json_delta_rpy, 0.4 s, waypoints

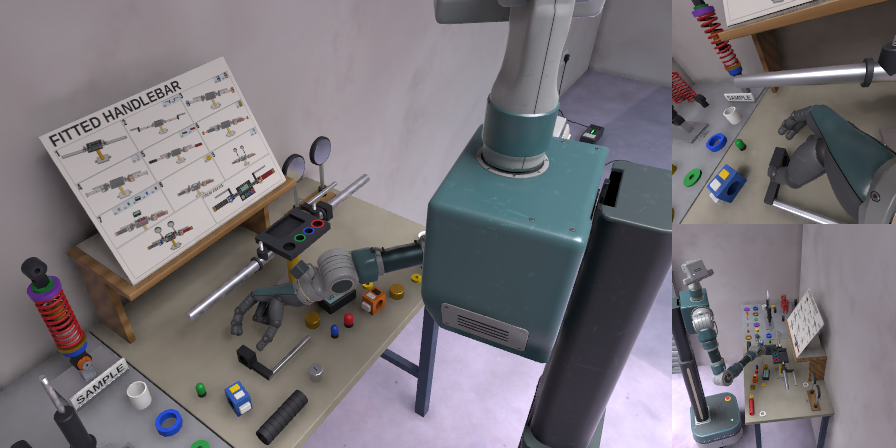R 485 21 66, 13 75 -64, 98 -18 0, 49, tips 15 15 124, 24 79 126, 7 79 125, -10 40 64, -21 39 57. Base. Camera -35 569 924, 39 -68 -62, -88 -47 -3

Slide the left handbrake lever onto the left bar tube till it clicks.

{"arm": {"position": {"x": 0.3, "y": -1.6, "z": 5.2}, "rotation": {"roll": 0.1, "pitch": 0.0, "yaw": 0.0}, "grip": 0.52, "thumb": {"thumb_x": 0.1, "thumb_y": -0.7, "thumb_z": 0.0}, "index": {"index_x": 0.0, "index_y": 0.2, "index_z": 0.0}, "middle": {"middle_x": 0.0, "middle_y": 0.1, "middle_z": 0.0}, "ring": {"ring_x": 0.0, "ring_y": 0.3, "ring_z": 1.9}, "little": {"little_x": -0.1, "little_y": 0.0, "little_z": 2.3}}, "base": {"forward": 0.1, "left": -0.1, "turn_left": 0.0}}
